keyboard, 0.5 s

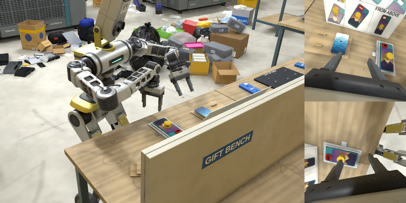R 18 794 1317, 1 100 -1, -90 1 44, 75. L 206 792 1484, 39 77 -51, -79 0 -62, 77. Base. Camera 929, 1 50 86, 100 -2 0

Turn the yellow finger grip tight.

R> a11 r3
